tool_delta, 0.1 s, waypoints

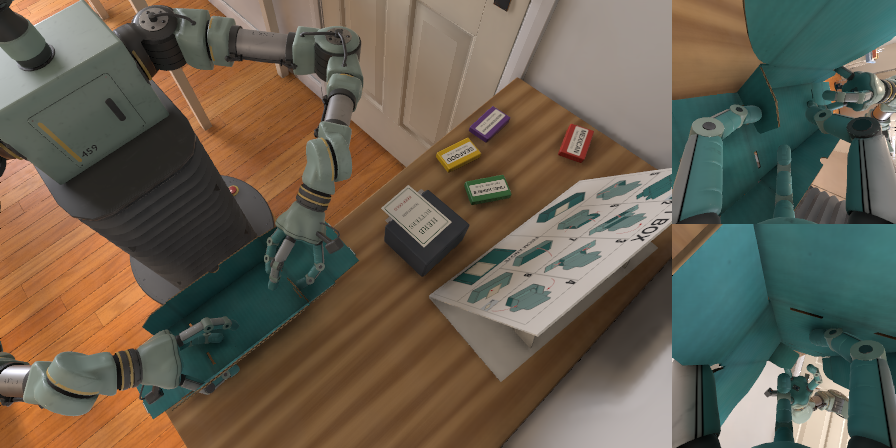R -257 764 124, 74 60 32, -32 -11 94, 71, tips 0 -45 146, 35 20 145, -39 22 147. L -155 742 243, -42 58 -70, -21 -81 -54, 57, tips 0 36 146, 32 -19 147, -31 -18 147. Base. Camera 804, -7 90 43, 100 7 0

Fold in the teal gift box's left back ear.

R515499510500502499531t500503499i553505490m500500500 L500520536505537500499t500500500i499501500m500500500 B500500500
